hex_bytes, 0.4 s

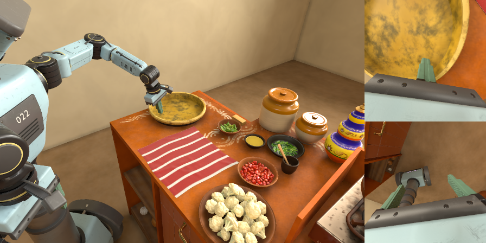R -264 435 248, 0 100 0, -16 0 -99, 110. L -109 666 1016, 18 98 9, -53 17 -83, 0. Camera 1486, 0 59 81, 100 0 0

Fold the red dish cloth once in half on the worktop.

80080180080080080000073695D829800800800FFF
